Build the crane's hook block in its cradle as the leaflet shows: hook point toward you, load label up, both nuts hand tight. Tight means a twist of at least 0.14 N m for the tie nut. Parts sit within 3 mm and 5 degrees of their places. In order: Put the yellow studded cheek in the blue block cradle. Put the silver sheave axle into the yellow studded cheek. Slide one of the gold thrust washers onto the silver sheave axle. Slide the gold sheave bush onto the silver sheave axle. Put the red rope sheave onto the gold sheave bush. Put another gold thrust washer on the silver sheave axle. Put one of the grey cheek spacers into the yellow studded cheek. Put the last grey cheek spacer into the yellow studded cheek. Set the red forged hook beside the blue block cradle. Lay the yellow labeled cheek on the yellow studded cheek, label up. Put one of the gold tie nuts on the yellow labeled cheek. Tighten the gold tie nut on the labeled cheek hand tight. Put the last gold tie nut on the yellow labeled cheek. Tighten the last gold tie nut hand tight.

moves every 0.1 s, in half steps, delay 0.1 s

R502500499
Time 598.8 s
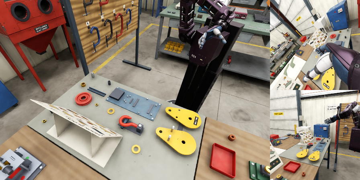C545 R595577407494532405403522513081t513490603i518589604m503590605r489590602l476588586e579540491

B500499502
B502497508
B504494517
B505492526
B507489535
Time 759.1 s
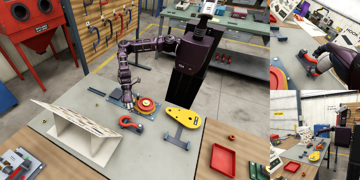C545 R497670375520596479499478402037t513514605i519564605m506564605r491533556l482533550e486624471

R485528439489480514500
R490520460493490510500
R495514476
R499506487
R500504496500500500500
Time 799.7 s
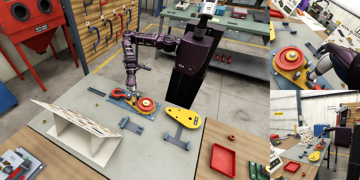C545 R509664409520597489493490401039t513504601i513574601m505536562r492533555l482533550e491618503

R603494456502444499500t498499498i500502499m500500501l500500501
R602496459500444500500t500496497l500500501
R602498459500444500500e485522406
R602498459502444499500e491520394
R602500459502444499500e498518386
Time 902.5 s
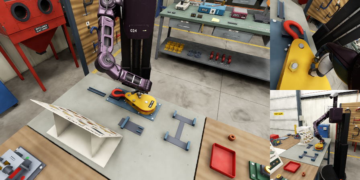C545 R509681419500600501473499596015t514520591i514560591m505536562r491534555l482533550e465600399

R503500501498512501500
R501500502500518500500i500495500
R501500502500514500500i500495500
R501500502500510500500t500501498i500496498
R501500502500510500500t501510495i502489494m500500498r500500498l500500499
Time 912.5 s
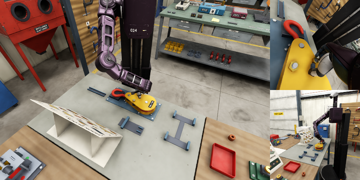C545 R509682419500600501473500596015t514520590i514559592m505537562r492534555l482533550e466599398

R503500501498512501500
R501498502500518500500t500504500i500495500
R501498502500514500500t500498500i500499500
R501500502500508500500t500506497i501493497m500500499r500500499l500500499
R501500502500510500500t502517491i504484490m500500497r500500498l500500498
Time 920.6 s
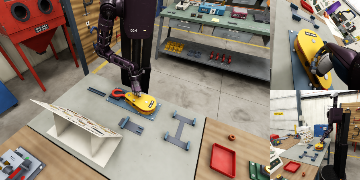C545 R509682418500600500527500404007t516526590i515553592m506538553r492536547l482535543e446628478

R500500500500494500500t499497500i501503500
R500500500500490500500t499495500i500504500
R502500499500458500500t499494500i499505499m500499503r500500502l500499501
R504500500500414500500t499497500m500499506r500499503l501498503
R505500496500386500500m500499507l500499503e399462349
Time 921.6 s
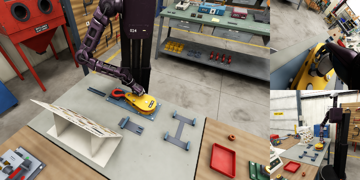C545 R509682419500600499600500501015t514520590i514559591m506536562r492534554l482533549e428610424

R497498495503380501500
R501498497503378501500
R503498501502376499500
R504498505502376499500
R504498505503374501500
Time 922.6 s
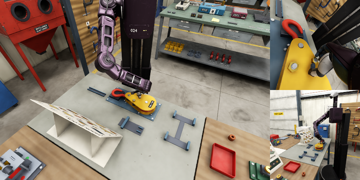C545 R509682419501600501473499596015t514520590i514559591m506536562r492534555l482533550e465600398

R501498502t500501500i500499500
R503498501498506501500t500505500i500495500
R503498501498510501500
R503500501500510500500i500495500
R501500502500508500500t500498500i500499500
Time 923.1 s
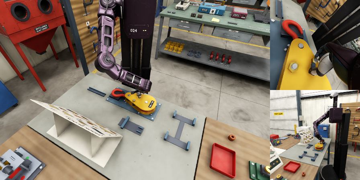C545 R509682419500600500477500597009t514524591i515554592m506536562r492534555l482533550e464600399

R501500502500508500500t501506497i502493496m500500499r500500499
R501500502500518500500t502516492i503484490m500500498r500500498l500500498
R503500501500556500500t503525486i505478484m500500497r500500497
R500500500500594500500t503523486m500500497l501500498e417506516
R500500500500616500500t503524486i503478485m500500497r500500498l501501498
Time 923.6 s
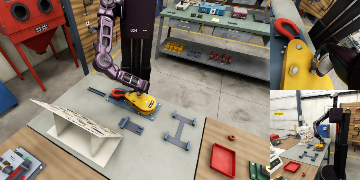C545 R509682419500600500506500600007t514525590i516552591m506536559r492534553l482533548e454601400

R500500500500620500500t504522487i504479486m500500497r500500498
R500502500500622500500t503520488i504480487r500500498l500500498
R503502501500620500500t503518490i504482489m500500497r500500498l500500498e410518564
R501502502499618498500t502515492i503484491r500500498e418540598
R502500504499618498500t501512494i503487493m500500498r500500498l500500498
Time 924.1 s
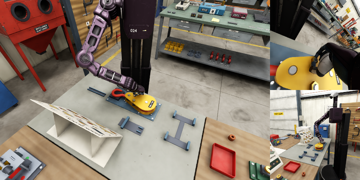C545 R509682418499600500590501543006t515526591i515553592m506536555r492534550l482534545e431606415

R502500504500618500500t500511494i502488494m500501498r500501498l500501498
R502500504500620500500t501510495i500489494
R503500501497622499500t502509496i500490495
R500500500498624501500r499501499
R498500501498624501500
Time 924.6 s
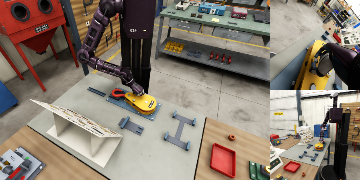C545 R509682418500600500582500443007t514525591i515552592m506537553r492534548l482535543e430623457

R498500501498620501500i501491495
R499500503499580503500t501508496r500501500
R499500503499536503500
hold
Rt501509496i502489494
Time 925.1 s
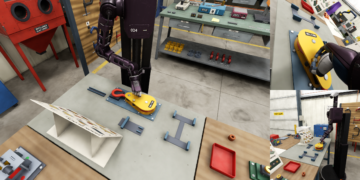C545 R509682418500600500527500404007t515526590i515553592m506537553r492536547l482535543e446628478

Ri503488493
Rt500510495
Rt500507497i501492496
R501500502500496500500t500501499i499497499
R501500502500494500500t500498500i498501500
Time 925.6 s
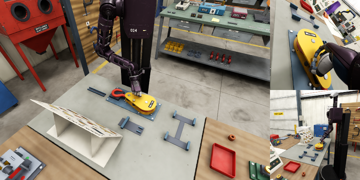C545 R508682418500600500527500404007t515526590i516553592m506537553r492536547l482535543e446628478

R501500502500492500500t500496500i499504500
R502500499501478502500t499494502i498506500m500500501r500500501l500500501
R504500498501436502500t499496500i499505499m500499505l500500502e432488424
R505500497500398500500m500498506r500498505l500499502
R501502497500378500500i500500499m500499506r500499503l500498505
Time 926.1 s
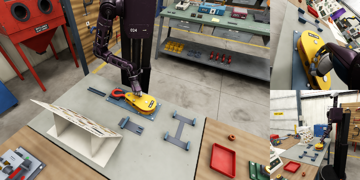C545 R509682419499600499556500417015t514520591i514559592m506537556r492536548l482535544e434625464

R501502497502376499500i500499500m500500505l500499503
R502500499502376499500r500500502l500500503
R503500501502378499500
R499500498503378501500
R498498496503380501500r500500502l501500501
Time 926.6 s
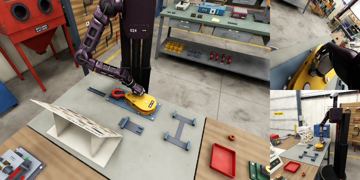C545 R509682419500600499599500511015t514520590i514559591m506536562r492534553l482533549e429608420

R498498496501378502500
R502498499503376501500r500500502
R503498503503374501500l500499501
R504498505503374501500
R504498505503374501500
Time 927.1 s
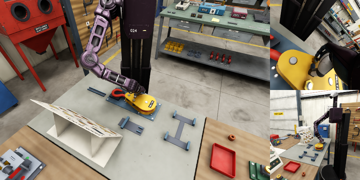C545 R509682419501600499527501596015t514520590i514559591m506536562r492534555l482533550e451601401

R503498503501384502500
R504498500501428502500
R503498501501472502500
hold
R501500502498498501500
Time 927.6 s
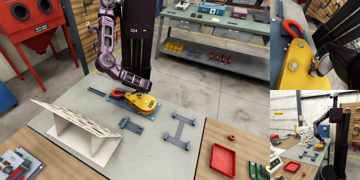C545 R509682419500600501473499596015t514520590i514559591m506536562r492534555l482532550e464600399

hold
R503500501
Rt500507500i501493500
R501500502500502500500t500506500i500497499
R501500502500504500500t501512496i502489495m500500498r500500498l500501498
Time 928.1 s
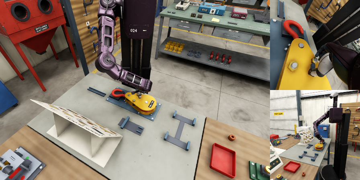C545 R509682419500600500473500596010t514523590i514555592m506536562r492534555l482532550e465600399

R501500502500504500500t500496500i501495500m500500501r500499500l500501500
R501500502500504500500t500499500i500499501
R501500502500512500500t501511495i502490495m500501499r500500499l501500499e492496497
R502500499500528500500t503522489i504482487m500500497r500500498
R502500499500560500500t504524486i505479484r500500497l501500498
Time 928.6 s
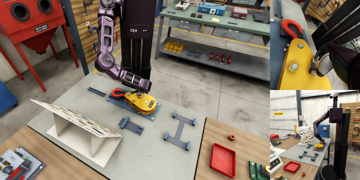C545 R509682419500600500480500598007t514524590i515552591m506537561r492534554l482533549e462600399

R500500500500588500500m500500497l500500498
R500500500500604500500t503526484i505476483r500500498l500500498e412504523
R500502500500606500500m500500497r500500498l500500498
R500502500500608500500i506476481r500500498
R500502500500604500500m500500497r500500498l500500498
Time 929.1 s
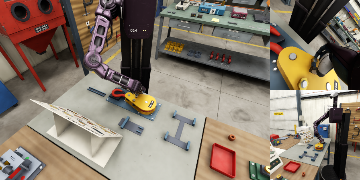C545 R509682418500600500557500582006t513526591i515553592m506536557r492533551l482533546e442601405

R500502500499586498500
R502502499499564498500
R502502499500544500500t508525483m500501498r500501499l500501498
R503502497500530500500
hold
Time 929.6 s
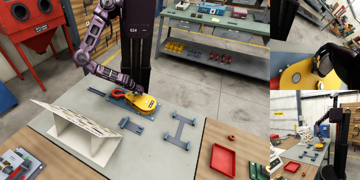C545 R509682419500600500594500535007t509526591i515553592m506537553r492534549l482534544e431604414

Rt510525482r500501499l500501499
R503502497500502500500
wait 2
Rt508519489i503481488r500501500
Rt503506497i501494497r500501500
Rt500499500i500501500r500499500
Rt499496500i499504500r500499500
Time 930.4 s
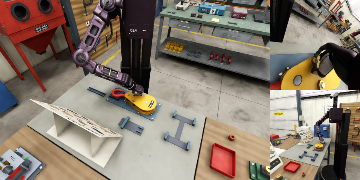C545 R509682419500600500595500531007t509526591i516553592m506538553r492536547l482535542e431605414

Rt499494500i499506500
Rt502491501i498509500m500499504r500499502l500500502
Rt504495500i499506500m500500505r500499505l500499503
Rt504498500i499502500m500500505l501498505
Rt503500499m499500505l500499502
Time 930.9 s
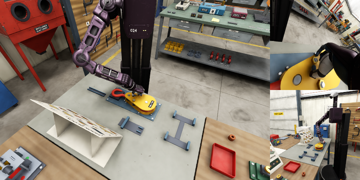C545 R509682418500600500595500531020t511517591i514562592m506537557r492533551l482534545e431605414

Rm499500504r500500502l501499503
R503498501m500500503
R501492502r499500503l500499503
R500482500r499500502
R502468499l500500501
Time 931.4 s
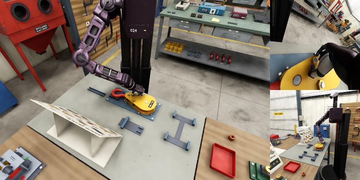C545 R509681418500600500595500531020t513517590i514562592m505537562r492533555l482533549e430604414

R503456501
R501442502
R503432501
R503434501e484470485
R503444501
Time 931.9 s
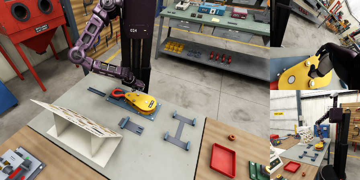C545 R509667418500600499595500531020t513517590i514562592m505537562r491533555l482533550e426599412

R502462499
R503476501
R503488501
R503494501
hold
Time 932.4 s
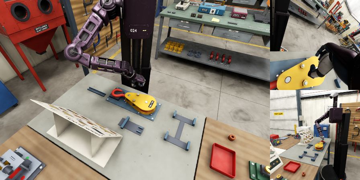C545 R509659418500600500595500531020t513517590i514562592m505537562r491533555l482533550e425596411

hold
hold
hold
hold
hold
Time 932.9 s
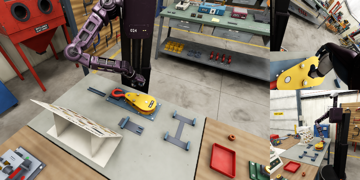C545 R509659418500600500595500531020t513517590i514562592m505537562r491533555l482533550e425596411

hold
hold
hold
hold
hold
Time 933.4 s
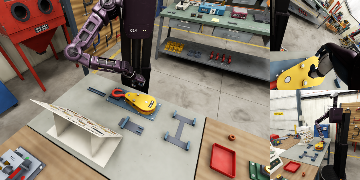C545 R509659418500600500595500531020t513517590i514562592m505537562r491533555l482533550e425596411

done
